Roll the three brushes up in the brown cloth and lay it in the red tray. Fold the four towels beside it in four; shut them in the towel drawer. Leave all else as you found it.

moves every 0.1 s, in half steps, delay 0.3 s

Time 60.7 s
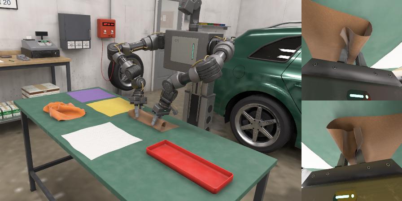C519 R487647597506594465571521567022e439553656 L511647572466594508429480432022e569552523

R502498502482498520500 L502498502481502518500
R502498502481498518500 L502498502481502518500
R502498502483498518500 L502498502483502518500
R502496502487500515518e505514497 L503496503485502516519
R507498505497500505500 L506498507497502503500
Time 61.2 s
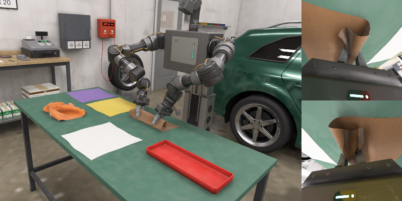C519 R487646598492588452566540563021e440556657 L511646572452588495434460437021e571556523

R512498510510500490540 L510498510510500490537e484480501
R516500515520500479500 L516502515522500477500
R516500519527500474540 L520506518526500470531
R519502521529500471528 L523506520528500469500
R519502521527500474518 L522506518525500472512
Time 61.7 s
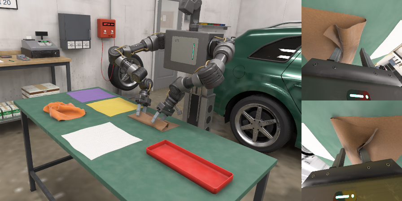C519 R489646599490586450565544562048e441559657 L513645574449586492435456438060e572559523

R516502515522500477500 L517502515522500477500
R510498510517500482500 L511498512517500482500
R506500507 L506498507
hold
hold
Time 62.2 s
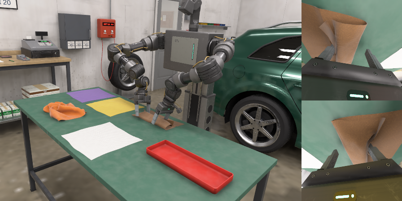C519 R493646603509594468571516568088e440554656 L517646578469594511428484432088e570553523

hold
hold
R500496502e501490496 L502496500
R501492506502500500500 L506492501500500498500
R500486510 L512486499501500496500
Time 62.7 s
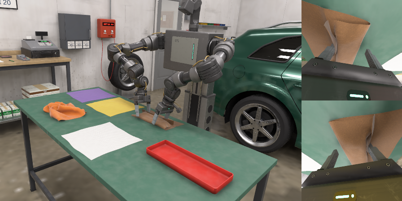C519 R494646604511595471572513568088e439554657 L518646578471595513428488432088e570552523

R499482516504500499493 L520480500501500496493
R498480527506500501500 L528480498499500494500
R499482535508500500485 L536482498498500492485
R501486541508500500500 L541488499500500492500e503480497
R501490541508500500490 L543492499500500492491
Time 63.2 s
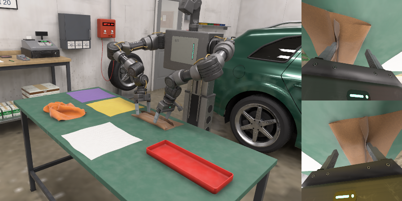C519 R494643606512595472572511569087e439551657 L521643578473595514427489432085e570550522

R501494543510500500500 L544494503500498492500
R503498542510500498487 L542498503500498492486
R504504538509500496500 L538504504502500491500
R505510532509500496496 L534510505504500491496
R503510522507500496500 L524510505504500491500
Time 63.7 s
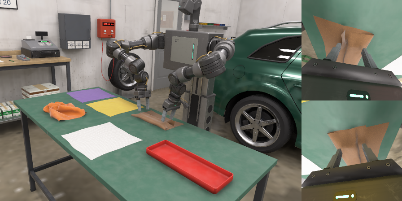C519 R494640616512597479572506569056e437547658 L531640578480597513427494432057e572546520

R503508514 L515508503
R501504506502500500500
hold
hold
R504500501 L501500504
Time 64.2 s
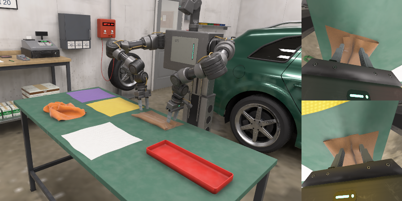C519 R495642622514598485572501569046e436548661 L537642579486598515427500431046e573547520

R511498502502500502496 L504498507500500498496
R523498501 L505498515497500497500
R531496501503500503492 L509496523495500497492
R538498504505500505500 L511496530495500495500
R541496508505500505496 L512496536495500495495
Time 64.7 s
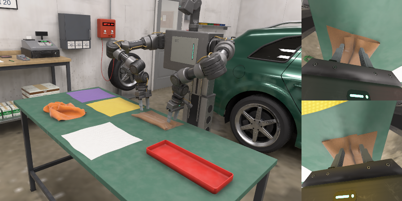C519 R496642622514598486572500569046e437548659 L537642580486598515427500431046e573547520

R539498508506500507500e540492438 L512498536492500493500
R537500510508500507496 L514500538492500491496
R537502512508500507500 L514506536490500492500
R536506513510500508497 L513512532490500490497
R530516514510500508500 L512522526490502490500
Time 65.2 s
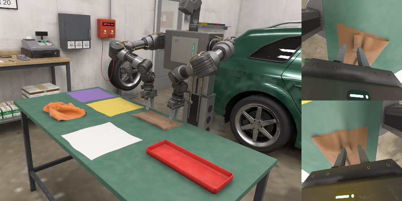C519 R505641623509599489572501569030e444548648 L540641588491599510427500431029e562547526

R521526514510500510500 L510530518490500490500e449516548
R512534510508500509500 L506534511492500491500
R507534505506500507500 L501530504
R502528502505500505500 L500520500
R500518502 L502514500500500498500
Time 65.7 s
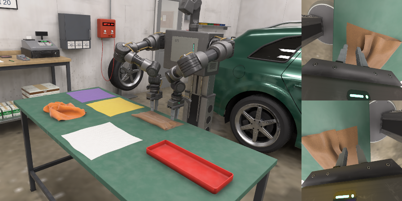C519 R512645627502600497572500569027e454550635 L543646594498600502427500431026e548550537

R500508500
R500504500500500500494 L500502500498500500495
R498502498 L498502498
R497502497500500500493 L497502497500500500490
R495502497
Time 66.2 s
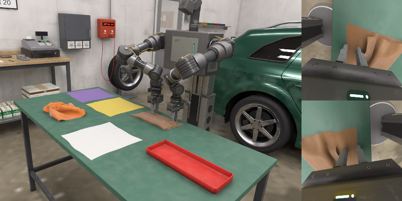C519 R513650627500600500572500569027e458554632 L543650594500600500427500432026e546553540

R495502497500500500497 L495502495500500500495
R495502495
R495502495500500500494 L495502495500500500494
R494502493498500500494 L495502495500500500494
R492502493500500500495 L494502493
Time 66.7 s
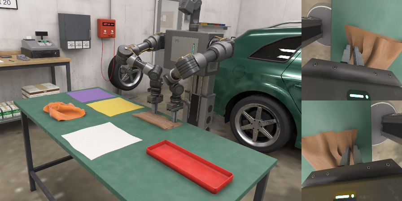C519 R512650626500600500572500569012e458554633 L542650594500600500427500432011e546552539

L495502495
hold
hold
hold
R500500500 L498500498
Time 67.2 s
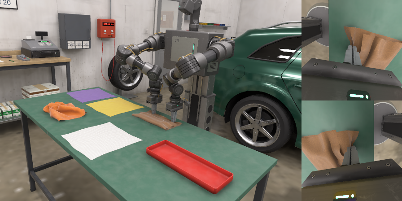C519 R511650625500600500572500569001e457553633 L541650593500600500427500432002e547552539

R498496498 L498496498
R498488498498500500500 L498488498
R498480498 L500480498502500502500
R498474498498500498500 L500474498
R495472495 L497470497
R494470493 L495470495500500502500
R492470491498500498500 L493472495502500502500
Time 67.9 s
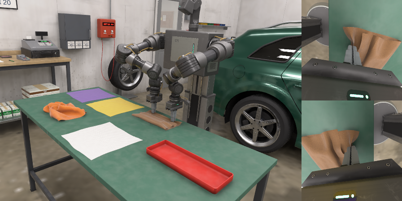C519 R510647625500600499572501569001e456551633 L541647592500600501427500432002e547549538

R492472491497500497500 L490472494503500503500
R490474490497500497500 L490472490
R489474488497500497500 L489474488503500503500
R487474488e486470509 L487474486
R487474488499500496500e485472514 L487476488504500501500
